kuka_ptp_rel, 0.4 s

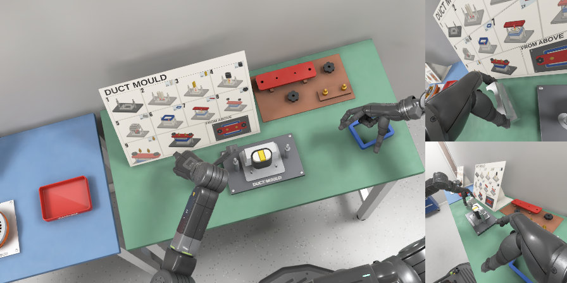R joints 8 46 17 89 99 -90 -6, 385 -363 141, -25 70 -67, 94 34 0, 96, tips 15 -11 123, 24 103 125, 6 105 125, -10 40 66, -22 39 60. L joints 51 14 -57 83 14 -88 67, 568 77 58, 1 0 -100, -95 -30 -1, 92, tips 15 7 125, 23 -102 126, 6 -97 125, -10 -40 63, -21 -40 57. Torso joints 365. Base. Camera 45 136 1641, 34 -9 -94, -49 -87 -10

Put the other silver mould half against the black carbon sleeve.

L: PTP_REL {A1 0.26, A2 0.00, A3 0.20, A4 0.43, A5 0.18, A6 -0.61, A7 -0.15}
L: GRIP(72.1)
L: SET_thumb({thumb_x 0.6, thumb_y -10.0, thumb_z 0.6})
L: SET_index({index_x -0.1, index_y 5.8, index_z 0.6})
L: SET_middle({middle_x 0.0, middle_y 7.9, middle_z -0.1})
L: SET_ring({ring_x 0.1, ring_y -0.9, ring_z -1.7})
L: SET_little({little_x -0.3, little_y 0.0, little_z -1.0})
